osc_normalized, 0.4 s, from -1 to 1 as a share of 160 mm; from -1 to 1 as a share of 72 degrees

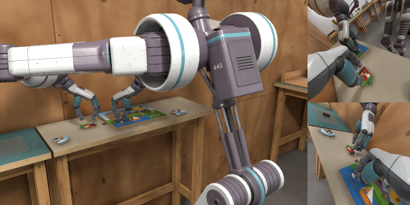R 544 97 44, 4 4 -100, 82 57 5, 1, tips 22 46 154, 34 68 155, 9 66 155. L 621 245 58, -2 -3 -100, 34 94 -4, 34, tips 21 -31 153, 33 -85 155, 9 -85 154. Base. Camera -664 705 552, 79 -53 -31, -56 -83 -1

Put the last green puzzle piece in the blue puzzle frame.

[0.002, 0.000, -0.022, 0.000, 0.000, 0.000, 1.00, 0.000, 0.000, 0.000, 0.000, 0.000, 0.000, 0.000, 0.000, 0.000, 0.000, 0.000, 0.000, 0.000, 0.000, 0.000, 0.42, 0.000, 0.000, 0.000, 0.000, 0.000, 0.000, 0.000, 0.000, 0.000, 0.000, 0.000, 0.000]
